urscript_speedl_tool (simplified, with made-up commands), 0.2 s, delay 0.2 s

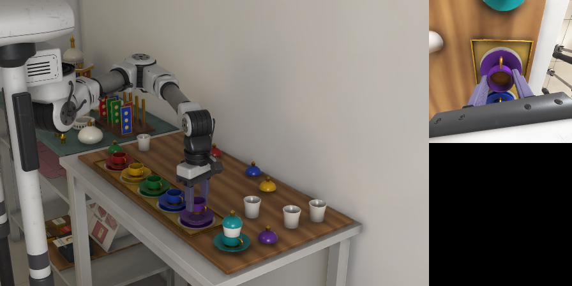R -40 730 1414, -1 100 0, -64 -1 -77, 46. Base. Camera 1555, 0 37 93, 100 -1 0

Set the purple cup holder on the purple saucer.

speedl(in_tool([0.001, 0.001, 0.046, 0.00, 0.00, 0.00]), a=5)
rq_move(161)
set_base([0.000, 0.000, 0.00])
